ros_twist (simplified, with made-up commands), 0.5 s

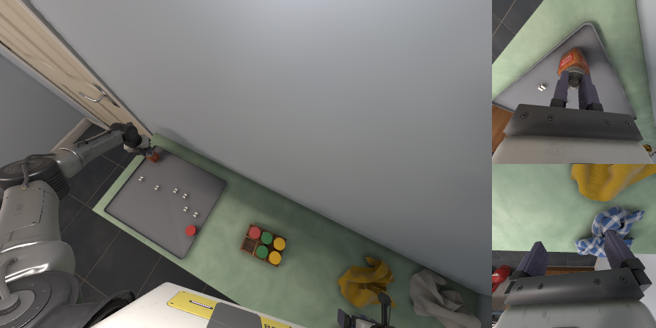R 50 -400 169, 0 0 -100, 0 -100 0, 94. L 451 584 93, 0 0 -100, 51 -86 0, 20. Base. Head 15 69. Camera 214 14 884, 35 9 -93, 26 -97 0

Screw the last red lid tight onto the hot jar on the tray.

right_twist: {linear: {x: 0.000, y: 0.000, z: 0.000}, angular: {x: 0.00, y: 0.00, z: 0.00}}
right_gripper: {position: 0.094}
left_twist: {linear: {x: -0.024, y: -0.026, z: 0.040}, angular: {x: 0.00, y: 0.00, z: 0.07}}
left_gripper: {position: 0.020}
cmd_vel: {linear: {x: 0.000, y: 0.000}, angular: {z: 0.000}}
head: {pan: 0.00, tilt: 0.00}
